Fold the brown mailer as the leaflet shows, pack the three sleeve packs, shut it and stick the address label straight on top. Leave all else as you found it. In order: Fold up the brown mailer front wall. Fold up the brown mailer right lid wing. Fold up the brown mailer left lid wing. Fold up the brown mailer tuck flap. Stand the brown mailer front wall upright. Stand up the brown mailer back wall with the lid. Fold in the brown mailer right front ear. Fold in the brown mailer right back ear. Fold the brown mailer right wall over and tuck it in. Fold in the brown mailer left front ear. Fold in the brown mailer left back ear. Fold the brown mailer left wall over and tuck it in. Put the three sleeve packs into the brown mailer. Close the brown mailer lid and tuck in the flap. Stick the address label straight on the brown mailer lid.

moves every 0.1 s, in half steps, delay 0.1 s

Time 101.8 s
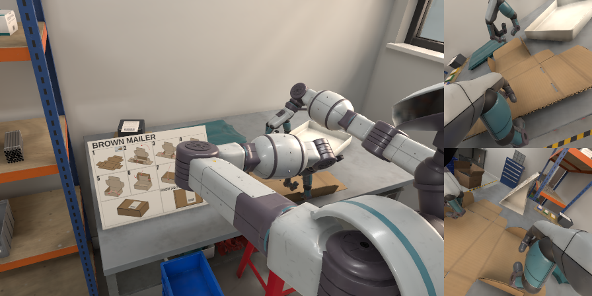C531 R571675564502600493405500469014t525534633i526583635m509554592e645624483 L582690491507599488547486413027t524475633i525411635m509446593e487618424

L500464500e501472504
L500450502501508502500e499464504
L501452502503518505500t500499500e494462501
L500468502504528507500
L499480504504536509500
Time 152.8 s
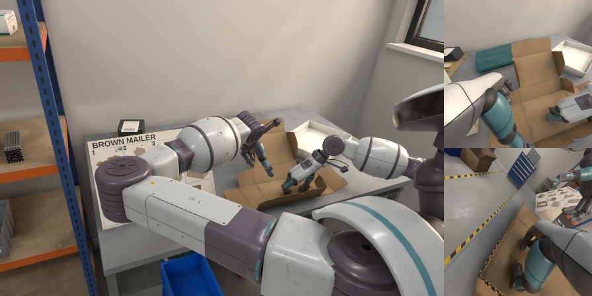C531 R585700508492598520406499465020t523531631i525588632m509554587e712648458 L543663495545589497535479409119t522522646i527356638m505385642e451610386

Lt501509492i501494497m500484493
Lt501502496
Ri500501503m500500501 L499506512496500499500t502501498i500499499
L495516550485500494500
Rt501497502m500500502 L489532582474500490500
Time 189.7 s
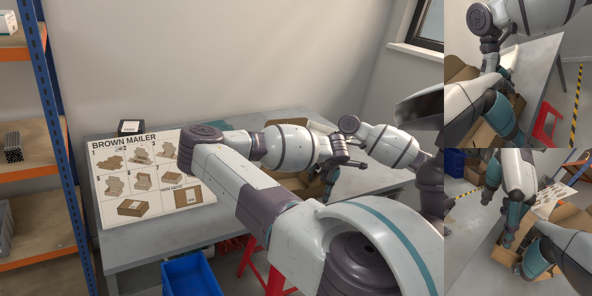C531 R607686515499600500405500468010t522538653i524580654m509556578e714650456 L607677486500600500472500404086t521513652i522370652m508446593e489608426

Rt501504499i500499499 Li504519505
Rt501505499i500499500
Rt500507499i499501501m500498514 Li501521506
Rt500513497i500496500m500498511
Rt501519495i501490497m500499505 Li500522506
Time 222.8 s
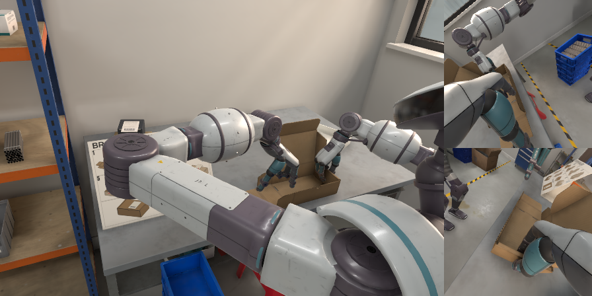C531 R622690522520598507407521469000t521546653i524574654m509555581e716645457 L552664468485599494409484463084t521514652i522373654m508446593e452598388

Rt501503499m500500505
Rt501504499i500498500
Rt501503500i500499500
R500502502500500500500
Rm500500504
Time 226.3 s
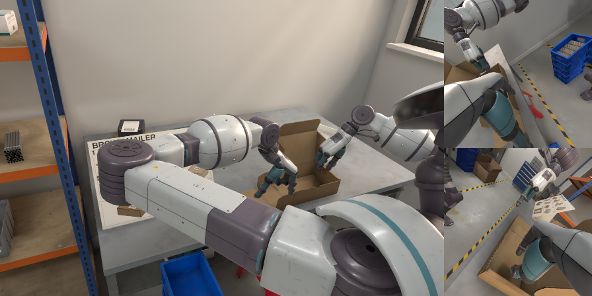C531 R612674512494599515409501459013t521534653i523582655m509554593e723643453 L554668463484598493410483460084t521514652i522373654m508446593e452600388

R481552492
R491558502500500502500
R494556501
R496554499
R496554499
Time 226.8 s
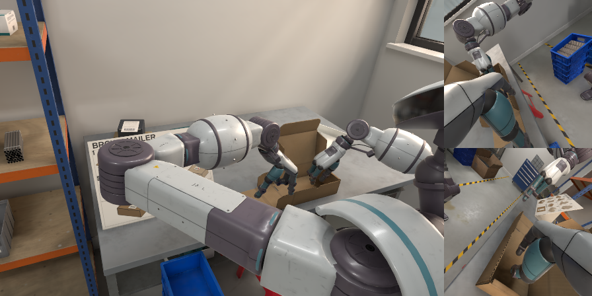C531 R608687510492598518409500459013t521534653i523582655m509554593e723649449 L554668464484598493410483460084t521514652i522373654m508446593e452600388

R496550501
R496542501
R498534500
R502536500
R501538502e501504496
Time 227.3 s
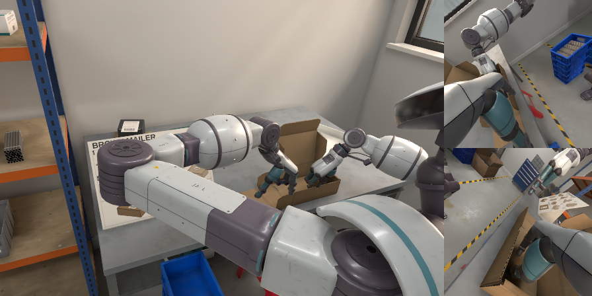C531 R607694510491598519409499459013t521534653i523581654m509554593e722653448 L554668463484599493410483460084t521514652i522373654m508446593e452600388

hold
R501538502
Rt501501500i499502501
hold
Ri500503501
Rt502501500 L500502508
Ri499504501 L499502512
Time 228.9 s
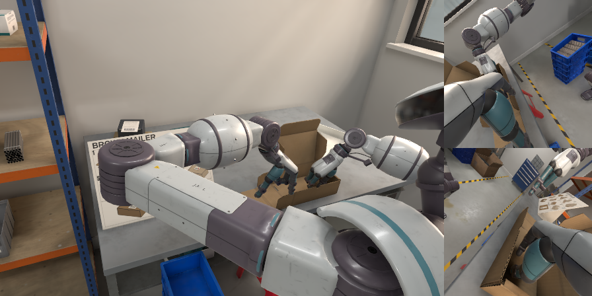C531 R607694510491598519409499459012t521535654i523581655m509554593e723652448 L554668464484598493410483460084t521514652i522373654m508446593e452600389

Ri499506501
hold
hold
hold
Rt504501500i499507501
hold
hold
Rt504500500i499507501
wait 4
Rt505500500
hold
hold
Rt502502500i500502500
Rt501506499i500496499m500500497 L499518506
Rt501511498i501491498m500499496 L499548506
Rt502516496i502485496 L499576506e503532505
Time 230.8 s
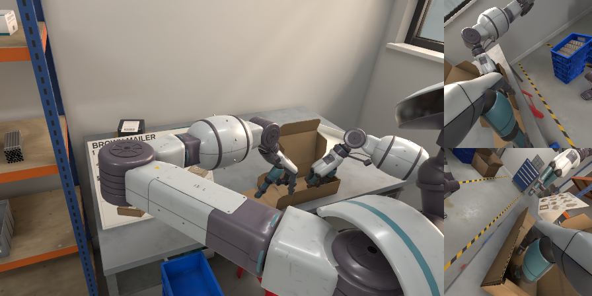C531 R607694510491598519409500459012t521535653i523581654m509554591e722652448 L554671464484599493410483460084t521514652i522373654m508446593e452602389

Rt503519495i503482495m500500496 L499586506e501534502
Rt502511497i502486497m500500496 L496576509e503534503
Rt500502500i501491499m500500496 L491560514e500528498
Rt498483505i498508503m500499504 L482542523
Ri498510503m500499505 L477522530
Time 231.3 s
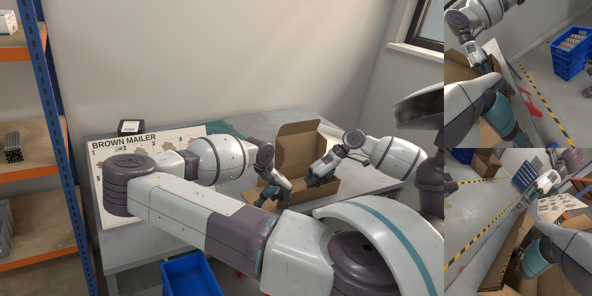C531 R606695510489598518409498459000t522548650i524576653m509553586e722653448 L552688466484598493410483460084t521514652i522373654m508446593e453610389

Rt499486503i498510503 L475508537
Rt500489502i498509503m500501502 L478500542
Rt501490502i499508502m500501502 L485500546
Rt501491502i499508502 L493500548e515496524
Rm499501501 L501502549i499497499
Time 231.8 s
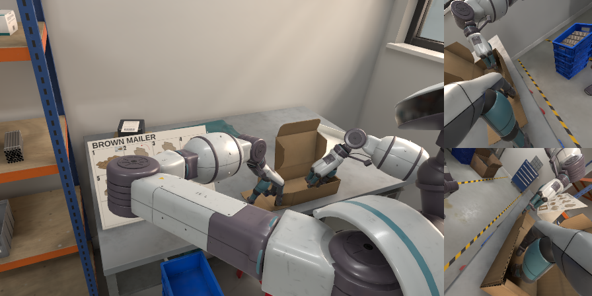C531 R607694510490598519409498460009t520537653i523580654m509553592e723652448 L547688475484598493410483461084t521514652i523373654m508446593e455611392

Rt502492502i499509502 L510504547
L516508545i498496498
Rt502491502i499510502 L521512542
L526512539i499497499
L531514536e527502533
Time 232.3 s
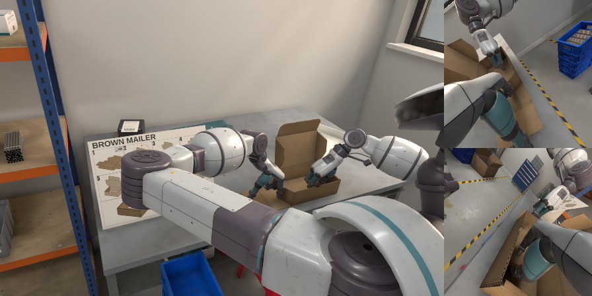C531 R607694510490598519409499459010t521537653i523580654m508554592e723652448 L552689485484598493410483460084t521514652i521373654m508446593e461612400

Rt502490501i498511502 L536514531i499494498e527500533
Ri498512502 L540512524i500495498
Rt502489501 L539512517
Rt503491502 L541508509
Ri498512502 L541508499i500499500
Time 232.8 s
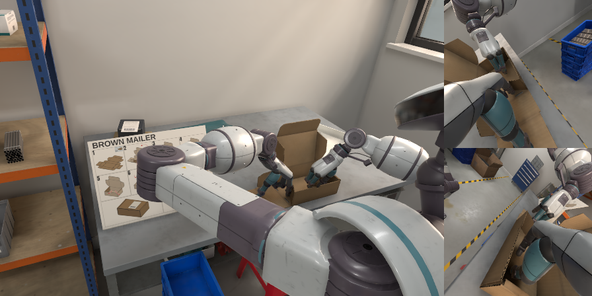C531 R607694510490598519409499459014t521533653i523580654m508554592e723652448 L561691490484598493410483460087t521514652i521368652m508446593e468613408

Rt503493502i498513502 L543506491
L535506492i501501500
Rt503493502 Li501501501
Ri498513502
Ri498513502 L499504504i500500501
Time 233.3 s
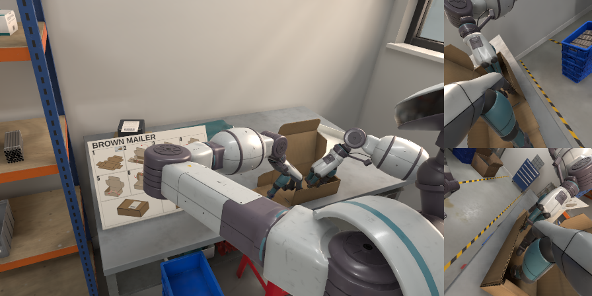C531 R607694510491598519409499459013t521534653i523581655m508554593e723652448 L568692487484598493410483460086t521513652i521369652m508446593e470613410

Ri498513502
Rt504493501 Li500502501
Ri498514502 Li501502501
L501506504
hold
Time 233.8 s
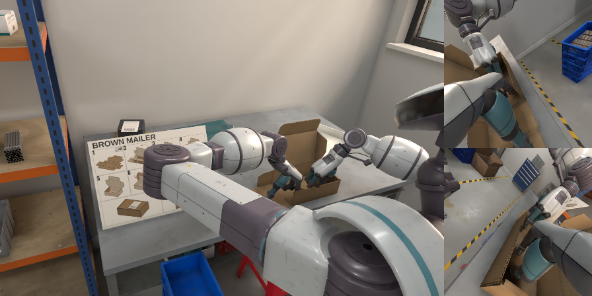C531 R607694510491598519409499459013t521534653i523581655m508554593e723652448 L568692487484599493410483460085t521513652i522371653m508446593e470614410

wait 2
Rt504494501
Ri498515502
Li500499500
L495504505e500492500
L475504513
Rt505494501i498515502 L451500517
Rt505494502 L436500512
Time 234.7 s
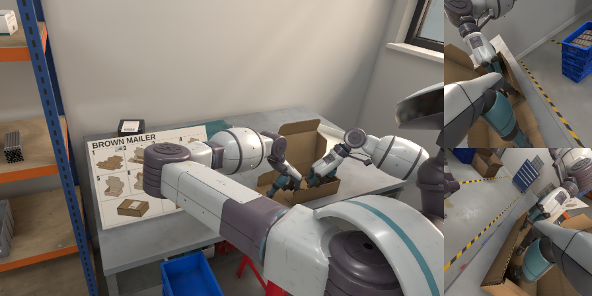C531 R607694510490598519409499459013t521534653i523581655m508554593e723652448 L566692488484598493410483460085t521513652i522372653m508446593e469613409

Ri498515502 L434496503
L439492488e464488461
L443490479e461484456
L433492489505502503500e460486452
L421496506511500507500e464490453
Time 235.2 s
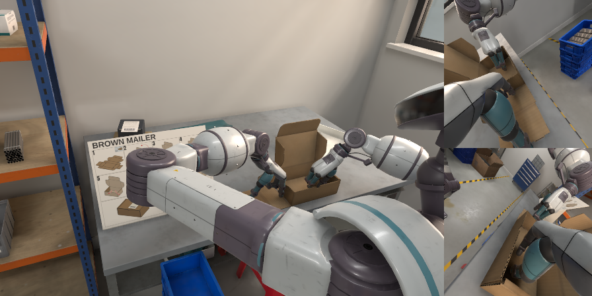C531 R607694510491598519409500459013t521535653i523582655m508554593e723652448 L549689485484599494410483460085t521513652i522372653m508446593e459611398

Ri498515502 L413500529515490508500e472492461
Rt506494501 L416504544514480509500e480492471
Ri498516502 L426506561514472509500e491490488
L442506573512470509500e503488507
L474506584509472506500
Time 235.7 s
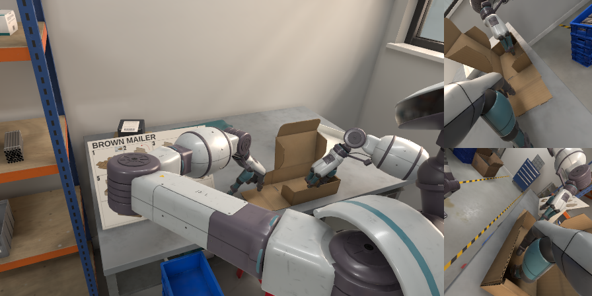C531 R607694510491598519409499459013t521534653i523581655m508554593e723652448 L529688494477597504418483445085t521513652i522372653m508446593e455609392

L505506585507478506500
L536508556503486503500
L551508518
L540506485501502502500
L524504469501510502500e492492490
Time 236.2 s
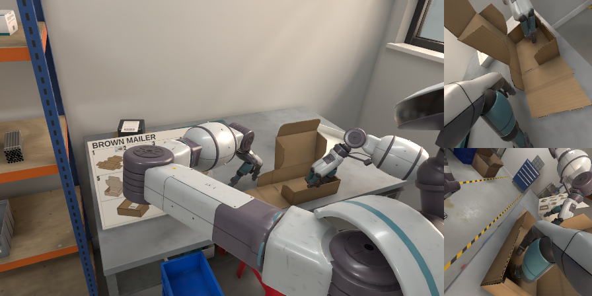C531 R607694510491598519409499459013t521535653i523582655m508554593e723652448 L533689506474597503427483434085t521513652i522372653m508446593e461609400

L516502467500520500500e486490482
L520502474500530498500
Rt506494501 L528504484499534498500
L534506494498534500500i500497499
L539508501498526500500
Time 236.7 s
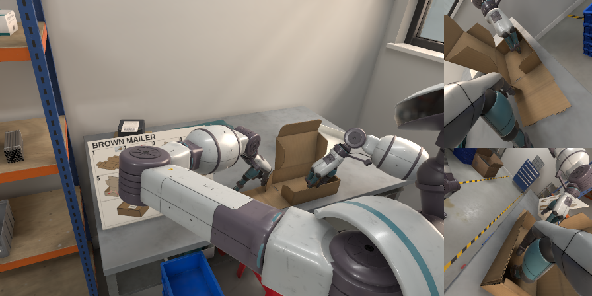C531 R607694510491598519409499459013t521534653i523582655m508554593e723652448 L538688499475596510416483449084t521513652i522372653m508446593e459609398

L542512504498514500500
L543514508498506500500i500498499
L542516512e524500528
L541514518
L540512524
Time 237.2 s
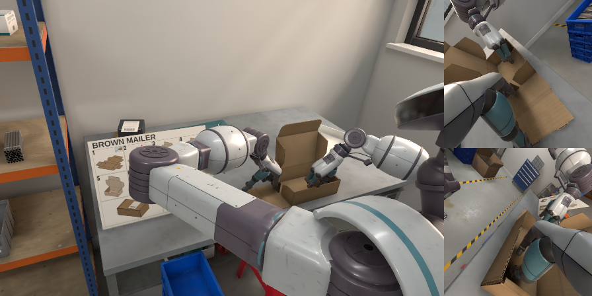C531 R607694510491598519409499459014t521534653i523582655m508554593e723652448 L550691499476596512410483460084t521513652i522373654m508446593e465610405

L534512530500500500500i500494498
Rt506495502 L526508539i500493497
L521506544
L514508544i499495498
L509506531m500500499
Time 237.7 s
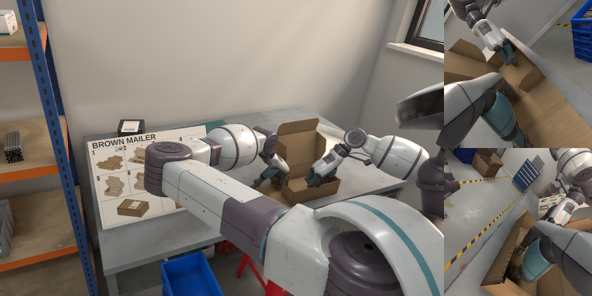C531 R607694510491598519409500459013t521534653i523582655m508554593e722652448 L558692507476596512410483460084t521513652i522372653m508446593e473613413

L502506517i499494497
hold
Li500498499
hold
Rt506494501
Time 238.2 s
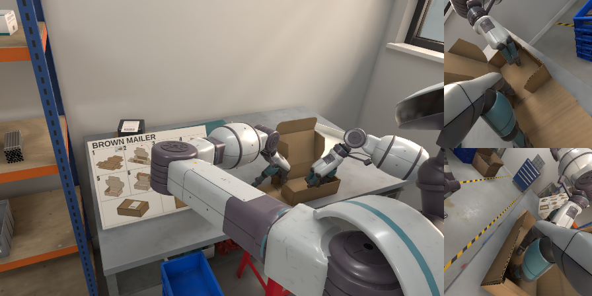C531 R607694510491598519409500459013t521535654i523582655m508554593e722652448 L558692509476596513410483460086t521513652i522370653m508446593e474613413

L497504503t500494501i500501500
L489502485t500491502i500506502
L478502464t500488501i500509501e469488472
L467500455t500489500i499509500e460486462
L458498460t500489500i499510500e458490458
Ri498516503 L451496470t500490500i500509500e462494458
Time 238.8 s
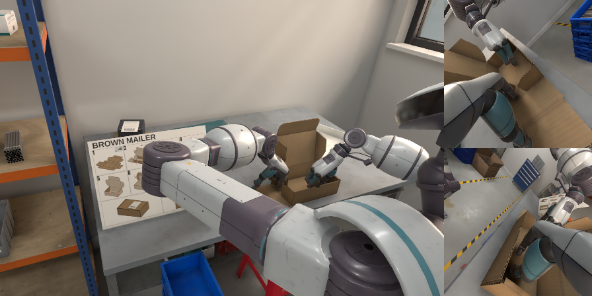C531 R607694510491598519409500459013t521534653i523582655m508554593e723652448 L555691503476596513410483460067t521501653i522381655m508446593e468611408

L445494481t500490500i500510500e464494459
Rt505494501 L446494483496500491500t500490496i500511497e463504455
L451500482494500480500t501489488i500511491e461522446
Ri498516501 L460504478493500470500t502490484i502510486e462534442
L467510472490498465500t502492484i503509483
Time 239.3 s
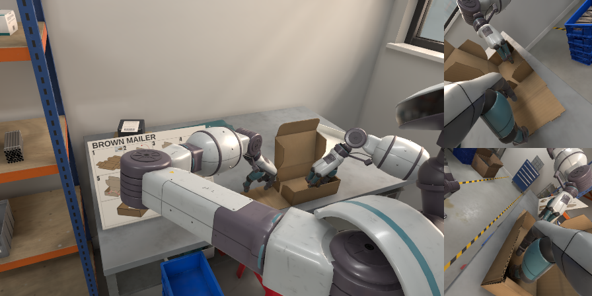C531 R608694510490598519409499459014t523533654i523582656m508554593e723652448 L542689496482598512409488460042t522484650i521399651m508446593e458612396

Rt503496501 L474510471490498463500i503508489
Ri498516501 L476510472492500465500t500495495i501504494
Rt502497500 L483510484493500476500t500497498i500500501
L495508497496500489500t501492498i501504500m500500498
Lt500501500i500502500m500500501
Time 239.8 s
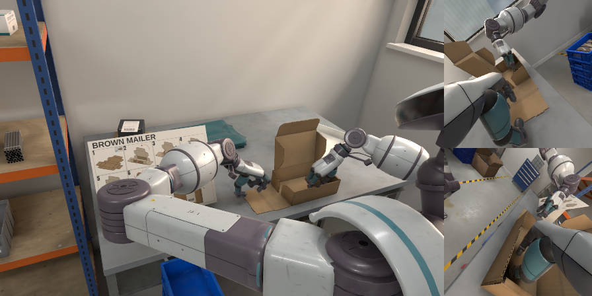C531 R607694510491598519409500459015t523533653i523582655m508554593e723652448 L537690487511599505409512460027t524474633i524409636m508446592e451623382

Rt501498501 Lt500501500i500501498m500500501
L499504504t500502501i500499500
Rt501498501
hold
Rt500498501i498514501
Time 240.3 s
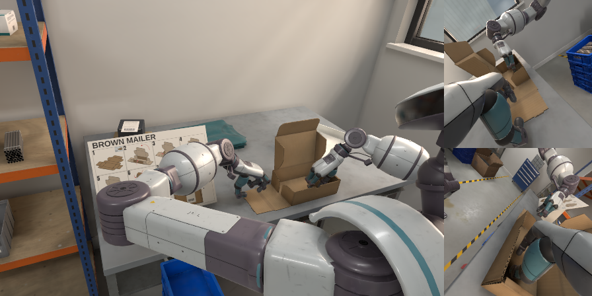C531 R608694510491598519409500459015t523533653i523583655m508554593e723652448 L537690487511599505409512460025t524473633i525410635m508446593e451623382

hold
L499508506
Rt500498501i499512502 L497520505
L495536503
L495546503e502516499
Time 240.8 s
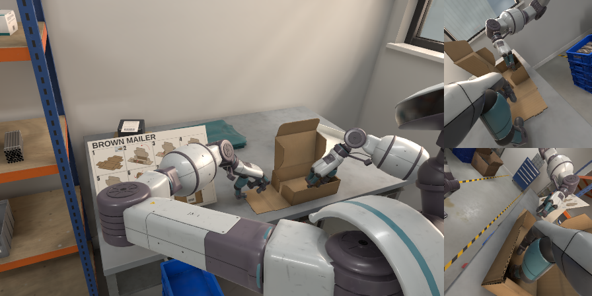C531 R608694510492598519408500460014t522534653i523584655m508554593e723652448 L537692487511599505409512460025t524473634i525410636m508446593e451624382

Rt499498501i498511502 L495546503e502514499
Ri499511502 L497532503
L497516503
hold
Rt499498500
Rt498498500i499510502
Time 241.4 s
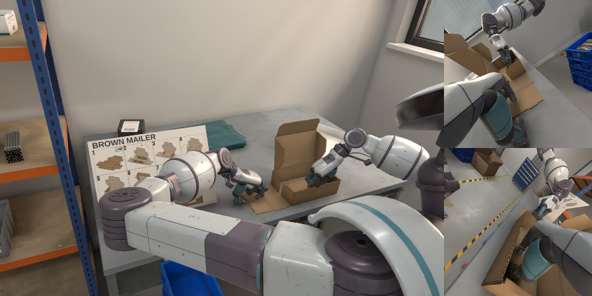C531 R608694510491598519408500460014t522534654i523583655m508554593e723652448 L536699487511599505409512460025t524473634i525410636m508446593e452627382

R496538501
R498536500
hold
Rt497500500
Ri499510501
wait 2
R496534499 L499508504
Rt498500500 L501512504
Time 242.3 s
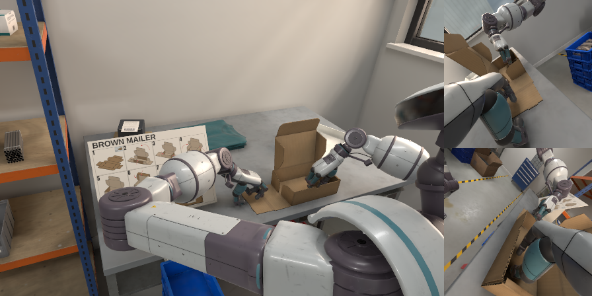C531 R608694510491598519408499460014t521534653i523583655m508554593e723652448 L536699487511599505409512460025t524473634i525410636m508446593e452627382

L501514504
Ri499509502 L501514504
L499504504
Rt498501500
hold
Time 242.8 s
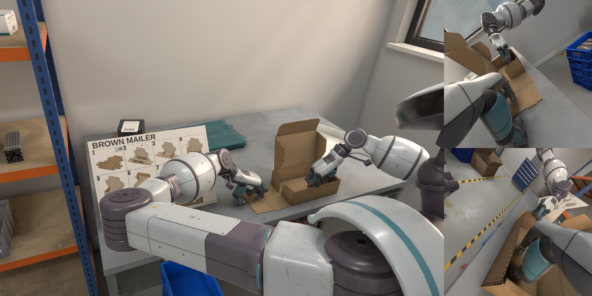C531 R607694510491598519408499460014t521533653i523582655m508554593e723652448 L536700487511599505409512460025t524473633i525410636m508446593e452628382

hold
Ri499509501
hold
Rt499501500
R498532500
Rt500501500 L499506504
hold
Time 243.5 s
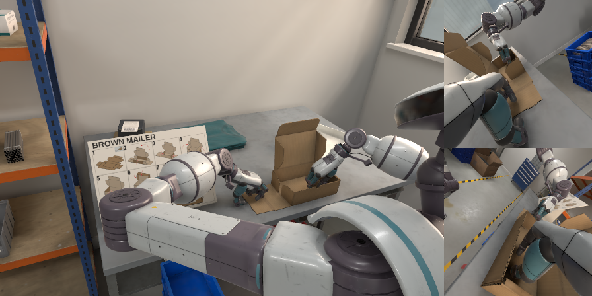C531 R608694510491598519408499460014t521534653i523582655m508554593e723652448 L536700487511599505409512460025t524473633i525410636m508446593e452628382

hold
L501506506
L504506507
Ri499508502 L508506508
L510506509
Rt501502500 L510506509
Rt501502499 L510506509
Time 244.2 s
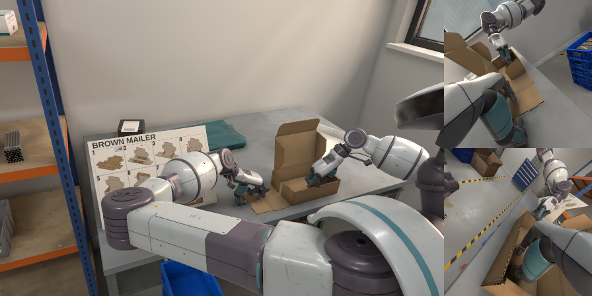C531 R607694510491598519408499460014t521534653i523582655m508554593e723652448 L538700488511599505409512460025t524473633i525410636m508446593e453628383

Ri499508501 L512506509
L512506509
L512506509
Rt501501500 L499504504t499500500
hold
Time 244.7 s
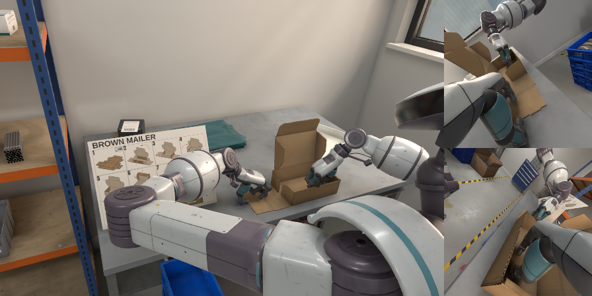C531 R607694510490598519409499460013t521535653i523581655m508554593e723652448 L540700489511599505409512460026t525474634i525410636m508446593e454628385

Lt499499499
hold
Rt501500501
Ri499508502
hold
R498534500 L501506504
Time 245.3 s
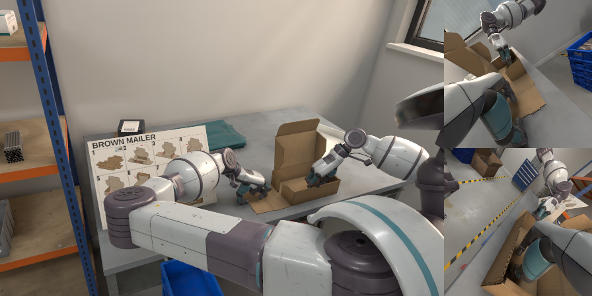C531 R607694510491598519409499460012t521535653i523582655m508554593e723652448 L540700489511599505409512460025t524473633i525410636m508446593e454628384

Rt501499500 L503506505t500499500
L505506505
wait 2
Rt502499500 L505506505t501499500
L506506508
Ri499510502 L506502508
L505500505
L505496505t500497499
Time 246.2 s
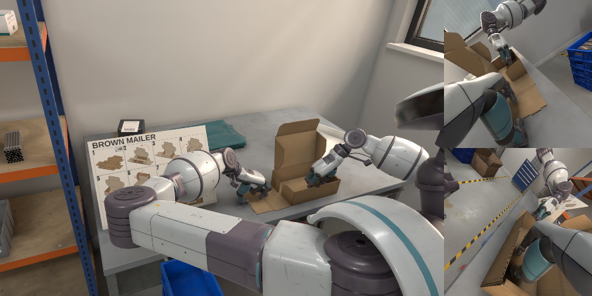C531 R607694510490598519409499459013t521534653i523581655m508554593e723652448 L540699489511599505409512460027t524475634i525410636m508446593e454628385

L505490505
Rt502500501 L507486506
Ri499511501 L509482506t500496498
L510478509t500495498
Rt502499501 L514474509
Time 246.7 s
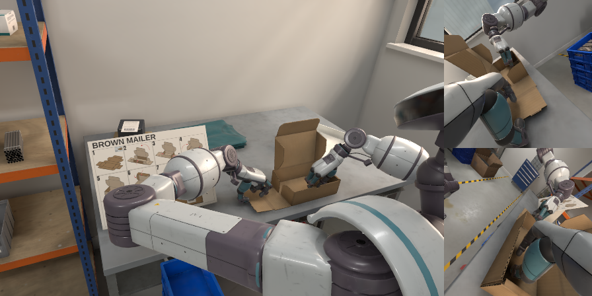C531 R607694510490598519409499459012t521535653i523581655m508554593e723652448 L541696489511599505409512460027t524475634i525410636m508446593e454627385

Ri499511502 L520474511t500494498
L524474514e506482518
L527476515t500494497e508482520
Rt502498500i499511502 L531480517e510486521
L535486518t500493498
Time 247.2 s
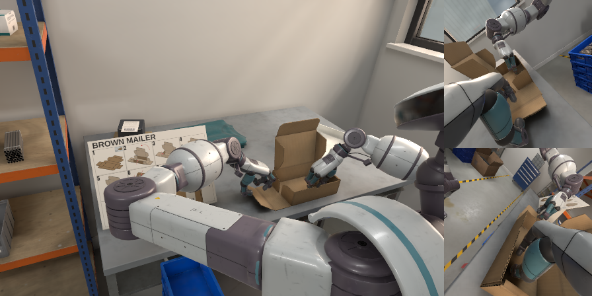C531 R607694510491598519408500460012t521535654i523582655m508554593e723652448 L544688491511599505409512460026t524474633i525410636m508446593e454622388

L535492518
L524500514
Lt500497501
Rt502497501
Lt501500502
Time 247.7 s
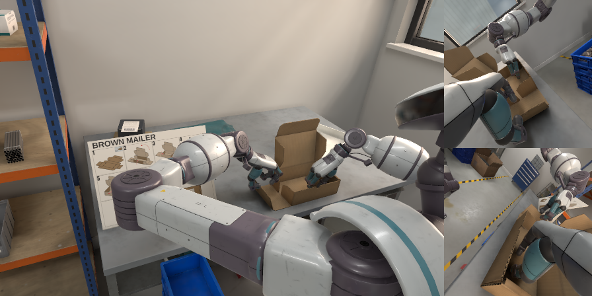C531 R607694510491598519409499460012t521535653i523582655m508554593e723652448 L549684493511599505409512460021t524469630i525410636m508446593e456621391

L501512504t501501503
L487508487501500496500t501502504
L469508464502500492500t500502504
Rt502496501 L449526464503498488500t501502503e466526433
L440546482505498487500t500502500e477538441
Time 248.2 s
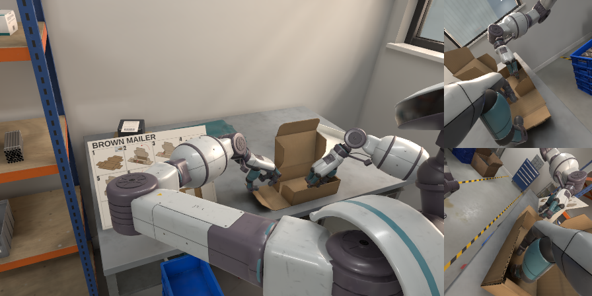C531 R607694510491598519409499459012t521536653i523582655m508554593e723652448 L546685488514599506410515460023t524471634i525410636m508446593e452624383

R500532500 L454566502505498487500e491550459
Ri499511502 L476568513503498488500e504548482
R500534500 L508548520501498494500
Rt503495501 L531524524500498498500
L542500524503496495500
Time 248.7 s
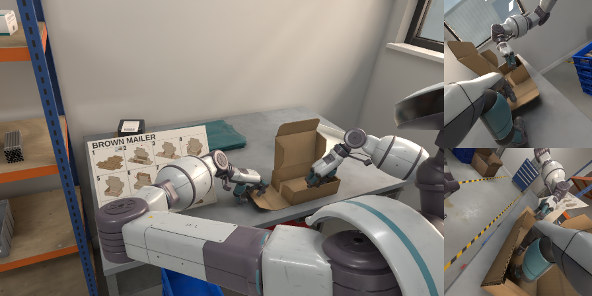C531 R607694510491598519409499460012t521535653i523582655m508554593e723652448 L539697489522597510412524459025t524473634i525410636m508446593e452632378

L538484521507494487500
L532464513511492480500
L530448505512490476500e492516473
L533440501512490476500t500500499e490510473
Rt503495501 L536440502511492480500e492508480
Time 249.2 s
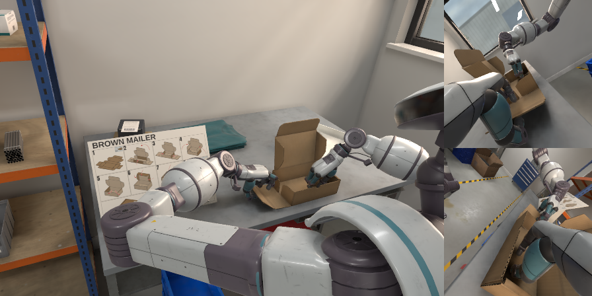C531 R607694510491598519409499459013t521535653i523581655m508554593e723652448 L549689492535592519419539456025t524473634i525410636m508446593e452637377

L545444508510494484500e499502498
Rt503494501 L550448514507496489500
L555454521
L560460526
L565470529e522472554
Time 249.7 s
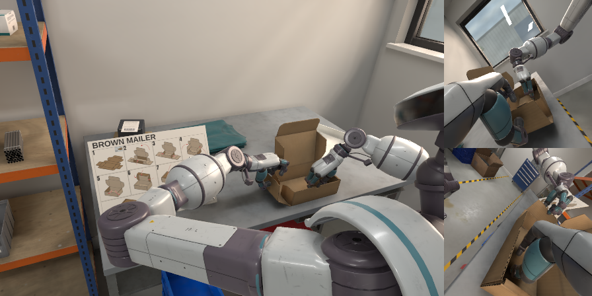C531 R607694510491598519409499459013t521534653i523581655m508554593e723652448 L560675494542587526425550456025t524473633i525410636m508446593e453635380

L565478531500500498500e526476555
L532482520501498496500
Ri499512502 L491484502504496493500
L446488484507494487500
L421498469510494484500
